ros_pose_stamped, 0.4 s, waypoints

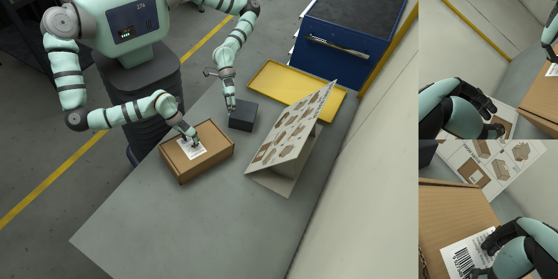R 440 -19 916, 0 0 -100, 94 35 0, 29, tips 13 18 104, 18 59 105, 3 60 105. L 447 168 997, 38 -14 -91, -84 37 -40, 16, tips 13 -25 105, 18 -53 105, 3 -53 105. Base. Camera 969 -314 1773, -47 34 -81, 59 81 1
right_pose: {position: {x: 0.4398, y: -0.0194, z: 0.9156}, orientation: {x: 0.570, y: 0.822, z: 0.000, w: 0.003}}
right_gripper: {position: 0.0294}
right_thumb: {thumb_x: 0.0126, thumb_y: 0.0176, thumb_z: 0.1044}
right_index: {index_x: 0.0178, index_y: 0.0594, index_z: 0.1048}
right_middle: {middle_x: 0.0035, middle_y: 0.0597, middle_z: 0.1048}
left_pose: {position: {x: 0.4468, y: 0.1680, z: 0.9969}, orientation: {x: -0.538, y: 0.818, z: -0.168, w: 0.120}}
left_gripper: {position: 0.0157}
left_thumb: {thumb_x: 0.0129, thumb_y: -0.0251, thumb_z: 0.1045}
left_index: {index_x: 0.0178, index_y: -0.0534, index_z: 0.1050}
left_middle: {middle_x: 0.0035, middle_y: -0.0533, middle_z: 0.1053}
base: {forward: 0.0000, left: 0.0000, turn_left: 0.000}

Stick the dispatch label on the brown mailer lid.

right_pose: {position: {x: 0.4390, y: -0.0206, z: 0.9108}, orientation: {x: 0.569, y: 0.822, z: -0.004, w: 0.001}}
right_gripper: {position: 0.0305}
right_thumb: {thumb_x: 0.0126, thumb_y: 0.0183, thumb_z: 0.1050}
right_index: {index_x: 0.0178, index_y: 0.0609, index_z: 0.1052}
right_middle: {middle_x: 0.0034, middle_y: 0.0611, middle_z: 0.1049}
left_pose: {position: {x: 0.4846, y: 0.2171, z: 1.0211}, orientation: {x: -0.520, y: 0.844, z: -0.110, w: 0.069}}
left_gripper: {position: 0.0158}
left_thumb: {thumb_x: 0.0125, thumb_y: -0.0244, thumb_z: 0.1045}
left_index: {index_x: 0.0178, index_y: -0.0529, index_z: 0.1051}
left_middle: {middle_x: 0.0035, middle_y: -0.0534, middle_z: 0.1054}
